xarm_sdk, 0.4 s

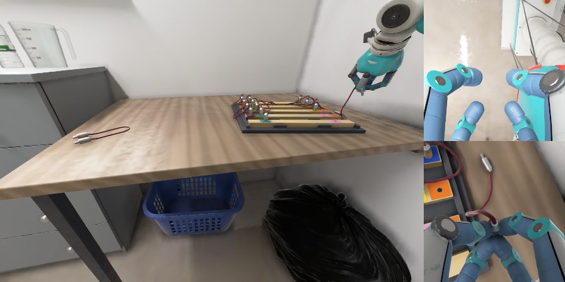R 522 -598 127, 36 -49 -79, -91 -35 -20, 1, tips 0 -11 120, 13 0 121, 0 4 116, -5 0 116. L 232 280 309, -17 0 -99, 70 -71 -12, 34, tips 0 24 123, 24 0 123, 0 -24 123, -24 0 123. Base. Head -14 29. Camera 166 -23 204, 85 -22 -48, -25 -97 0
right.set_servo_cartesian([522.1, -597.6, 126.6, -165.8, -35.2, -77.2])
right.set_gripper_position(10)
right.move_thumb(0.0, -11.2, 119.6)
right.move_index(13.2, 0.0, 121.3)
right.move_middle(0.0, 3.7, 115.6)
right.move_ring(-5.1, 0.0, 116.0)
left.set_servo_cartesian([232.2, 280.0, 309.1, -173.2, 6.9, 45.5])
left.set_gripper_position(230)
left.move_thumb(0.0, 23.7, 123.2)
left.move_index(24.0, 0.0, 123.4)
left.move_middle(0.0, -23.7, 123.1)
left.move_ring(-23.6, 0.0, 123.2)
base.move(0.0, 0.0, 0.0)
head.move(-14.4, 28.5)

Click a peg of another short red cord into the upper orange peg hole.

right.set_servo_cartesian([562.3, -557.7, 91.6, -143.3, -30.0, -85.8])
right.set_gripper_position(0)
right.move_thumb(1.0, 13.8, 100.6)
right.move_index(-27.8, 2.0, 68.4)
right.move_middle(0.0, -26.0, 82.4)
right.move_ring(25.3, 0.0, 82.4)
left.set_servo_cartesian([232.3, 280.0, 309.3, -173.2, 6.9, 45.5])
left.set_gripper_position(234)
left.move_thumb(0.0, 24.2, 123.0)
left.move_index(24.0, 0.0, 123.6)
left.move_middle(0.0, -23.4, 123.4)
left.move_ring(-24.2, 0.0, 123.9)
base.move(-0.1, 0.0, 0.0)
